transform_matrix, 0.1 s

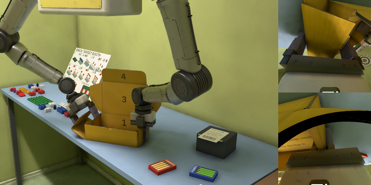R 248 -47 24, 0 -2 -100, 28 -96 2, 9. L 177 205 61, 15 -51 -85, 23 -81 53, 94. Base. Camera -772 -730 556, 79 55 -27, 57 -82 1
right matrix: 0.960 0.279 0.002 0.248 0.279 -0.960 -0.016 -0.047 -0.002 0.016 -1.000 0.024; gripper: 0.009
left matrix: 0.962 0.231 0.146 0.177 0.274 -0.813 -0.514 0.205 0.000 0.535 -0.845 0.061; gripper: 0.094
base: 0.000 0.000 0.000

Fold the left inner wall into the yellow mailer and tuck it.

right matrix: 0.961 0.276 0.003 0.248 0.275 -0.961 -0.028 -0.048 -0.005 0.028 -1.000 0.022; gripper: 0.007
left matrix: 0.962 0.232 0.145 0.178 0.274 -0.814 -0.512 0.197 -0.001 0.532 -0.847 0.065
